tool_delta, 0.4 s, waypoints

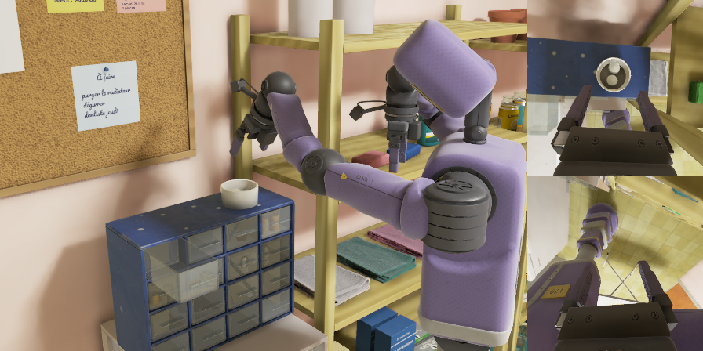R 280 358 1180, 0 100 0, 41 0 91, 68. L -34 334 1217, -35 81 48, 81 0 58, 68. Camera 779, 0 31 95, 100 1 0

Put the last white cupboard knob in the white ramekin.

done
